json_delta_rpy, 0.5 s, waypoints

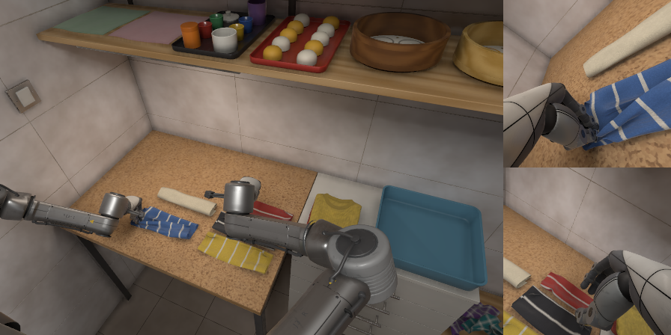R 699 -17 1032, 8 16 -98, 99 10 10, 32, tips 15 26 134, 25 75 135, 6 74 135, -11 43 71. L 613 437 820, -11 13 -98, -92 -38 5, 0, tips 17 -42 135, 27 -53 135, 9 -54 136, -11 -46 60. Base. Camera 142 -341 1806, 64 33 -69, 41 -91 -5

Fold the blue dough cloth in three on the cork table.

{"right": {"position": {"x": 0.1, "y": 0.1, "z": 0.0}, "thumb": {"thumb_x": 0.0, "thumb_y": 0.2, "thumb_z": -0.1}, "index": {"index_x": 0.0, "index_y": 0.1, "index_z": 0.0}, "middle": {"middle_x": 0.1, "middle_y": 0.7, "middle_z": -0.2}, "ring": {"ring_x": 0.0, "ring_y": 0.0, "ring_z": -0.8}}, "left": {"position": {"x": -3.0, "y": 0.7, "z": 3.8}, "rotation": {"roll": 0.0, "pitch": 0.1, "yaw": 0.0}, "thumb": {"thumb_x": 2.0, "thumb_y": -21.0, "thumb_z": -8.0}, "index": {"index_x": -4.3, "index_y": 10.0, "index_z": -3.7}, "middle": {"middle_x": -3.2, "middle_y": 10.5, "middle_z": -5.7}, "ring": {"ring_x": 0.0, "ring_y": 0.9, "ring_z": 0.6}}}
